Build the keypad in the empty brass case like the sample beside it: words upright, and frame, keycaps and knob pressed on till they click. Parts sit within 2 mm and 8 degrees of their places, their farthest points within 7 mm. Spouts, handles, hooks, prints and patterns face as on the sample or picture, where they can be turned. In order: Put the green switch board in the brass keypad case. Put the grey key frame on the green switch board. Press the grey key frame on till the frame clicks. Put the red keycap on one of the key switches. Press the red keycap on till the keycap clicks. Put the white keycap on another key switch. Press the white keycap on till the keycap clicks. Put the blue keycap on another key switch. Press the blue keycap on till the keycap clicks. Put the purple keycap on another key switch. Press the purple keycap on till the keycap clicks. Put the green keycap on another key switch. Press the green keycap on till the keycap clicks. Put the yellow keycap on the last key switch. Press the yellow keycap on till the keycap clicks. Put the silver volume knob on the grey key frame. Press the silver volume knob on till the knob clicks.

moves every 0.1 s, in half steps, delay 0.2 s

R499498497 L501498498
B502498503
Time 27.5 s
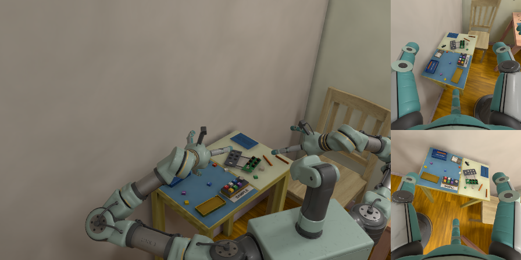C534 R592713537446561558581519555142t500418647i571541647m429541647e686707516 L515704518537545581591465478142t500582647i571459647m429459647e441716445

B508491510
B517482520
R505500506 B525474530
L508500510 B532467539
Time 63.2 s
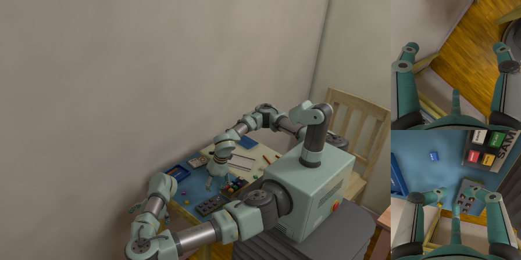C534 R526784564486599504540510409034t500474646i521512646m479512646e584724612 L462777501471595513588521542142t500582647i571459647m429459647e471722423

R505496532503480502500
R509496562510460507500t500499500
R511498590518442510500
R513500616528426512500
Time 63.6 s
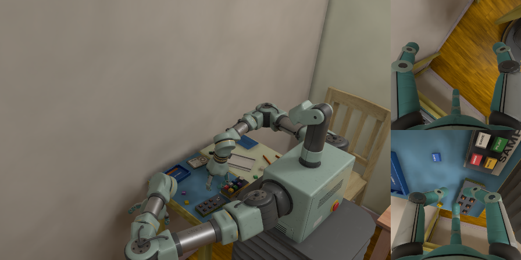C534 R526784566486599504545511411034t500475647i522513646m479512647e585723613 L462777501471595513588521542142t500582647i571459647m429459647e471722423

R514502628535418509500
R514504635535414502500
R513506637531414490500
R512512629519418476500e529458510 Le499502502
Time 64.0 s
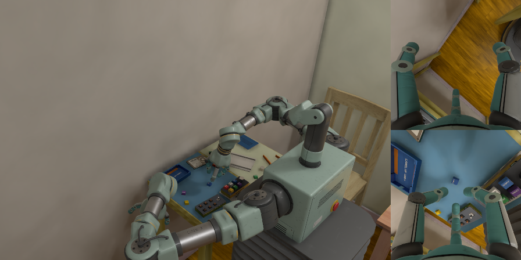C534 R528785585477597511576525440035t500474647i522513646m478513647e598718620 L462777501471595513588521542142t500582647i571459647m429459647e471722423

R508516619505424467500m499500500
R505526603494436462500
R503540584485446461500
R505544554484462470500
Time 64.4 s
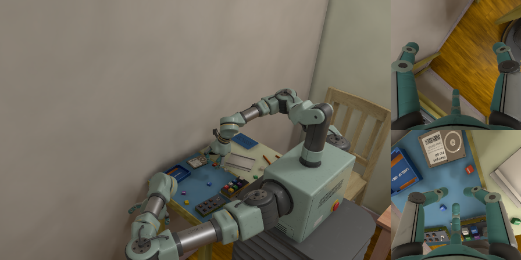C534 R530787609482598512597520489035t500474647i522513646m478513647e606710623 L462777501471595513588521542142t500582647i571459647m429459647e471722423

R504538527488480482500
R504522508495492494500
R503510499
hold
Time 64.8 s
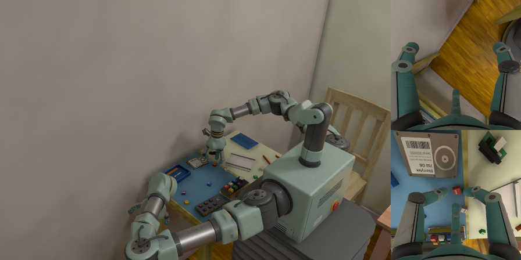C534 R531795621499600500599501513035t500474647i522513646m477513647e598712620 L462777501471595513588521542142t500582647i571459647m429459647e471722423

hold
hold
hold
R504504501500496500500t500502500i499499500m502499500
R504512501500494500500t500505500i496498500m505498500
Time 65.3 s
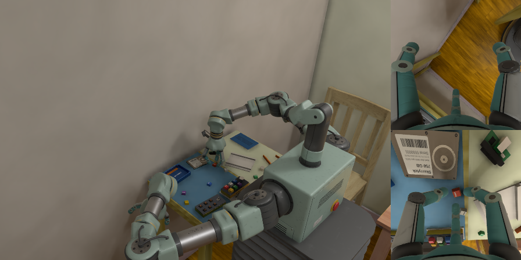C534 R531796621500600500599500515035t500474647i522513646m477513647e598713620 L462777501471595513588521542142t500582647i571459647m429459647e471722423

R504514501
R502512501t500505500i496498500m505497500
Rt500505500i496497500m505497500
Rt500505500i496497500m505497500
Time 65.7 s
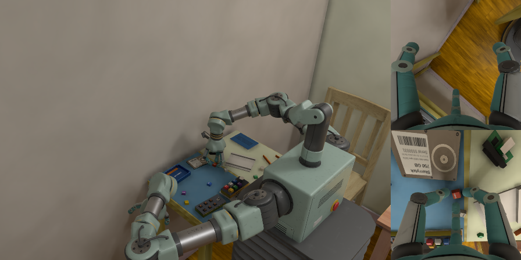C534 R531798621500600500599500517028t500478647i520512647m481511647e597715620 L462777501471595513588521542142t500582647i571459647m429459647e471722423

Rt500505500i496497500m505497500
Rt500505500i496498500m505497500
Rt500501500i499499500m502499499
R504494501t500504498i495497497m506497497
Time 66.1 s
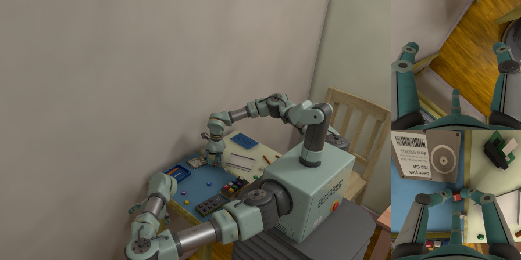C534 R531799621500600500599500517018t500484647i516509647m486508647e597715619 L462777501471595513588521542142t500582647i571459647m429459647e471722423

R504484498503500502500t500505497i492495496m508495495
R503468492505504506500i493496496
R497450472512520515500m506496496
R492438444514538526500
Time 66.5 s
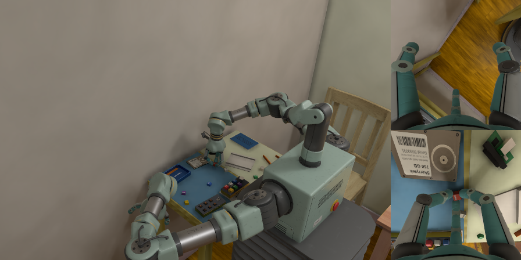C534 R531798621500600501599500517015t500485647i514508647m488507647e598715620 L462777501471595513588521542142t500582647i571459647m429459647e471722423

R487446416512556535500m506497497e528494509 Le498502506
R484458399508568542500e514518507
R480474387497578539500e492534494
R477482378486584539500e473540489
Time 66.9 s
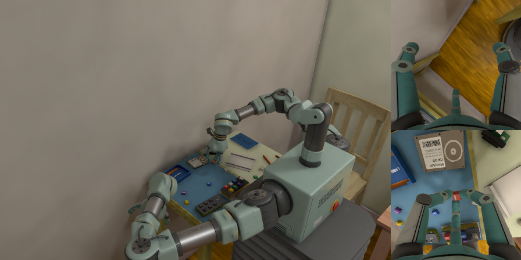C534 R528788611485598511598516493015t500484647i514508646m488507646e603710622 L462777501471595513588521542142t500582647i571459647m429459647e471722423

R474490371474588531500
R472492370466590525500
R473498368461590515500
R472500370459590504500
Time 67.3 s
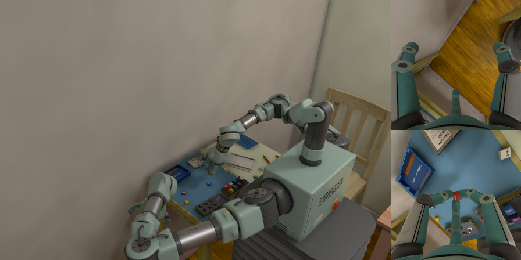C534 R523785589470594515576533444015t500485647i514508646m488507646e599716620 L462777501471595513588521542142t500582647i571459647m429459647e471721423

R471502372461590490500 L503496499
R469506375465590476500
R472510384474582468500
R477512402483570464500
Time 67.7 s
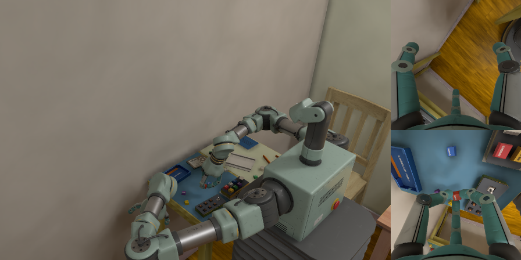C534 R518785568473596508538518409015t500485647i514508646m488507646e584726611 L462777501471595513588521542142t500582647i571459647m429459647e471721423

R485516429490550472500
R492520458496532481500t500506497i495495497m505496497
R500516483
hold
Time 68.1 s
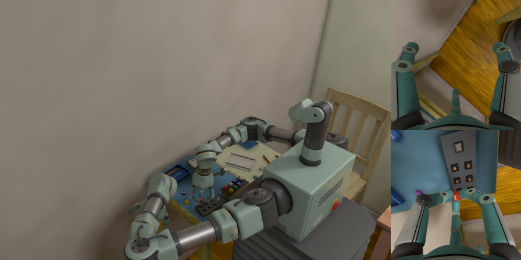C534 R513789548498600503492502400015t500485647i514508646m488507646e567731596 L461777500471595513588521542142t500582647i571459647m429459647e471721423

R503500499
hold
R501498498500500500500
hold
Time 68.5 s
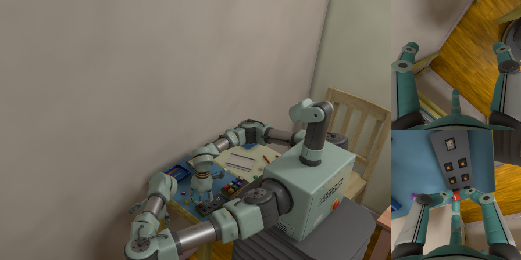C534 R513791547500600502489502401015t500485646i515508646m487507646e565732593 L462777501471595513588521542142t500582647i571459647m429459647e471721423

hold
R503500502
R502504504498498499500
R501508503
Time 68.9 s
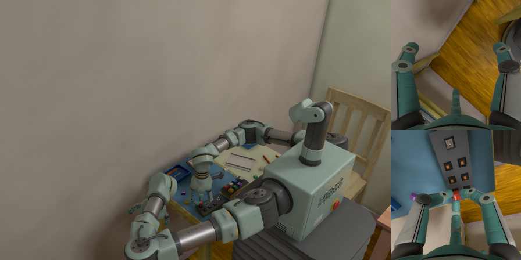C534 R513791547501600502489502401015t500485646i515508646m487507646e565732593 L462777501471595513588521542142t500582647i571459647m429459647e471721423

R502508501499500497500
R503508499
R503508499
Ri494495497m505497498
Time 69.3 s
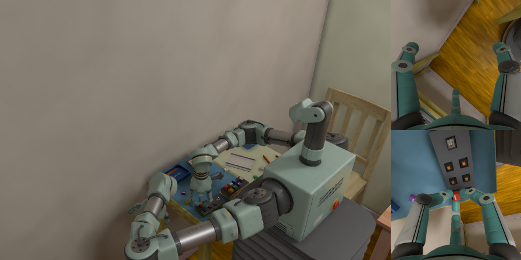C534 R513792547502600502489502401015t500485646i515508646m487507646e565733593 L462777501471595513588521542142t500582647i571459647m429459647e471721423

hold
hold
Rt500504499i496497498m503498499
R503498499t500501499i499499499m501499499
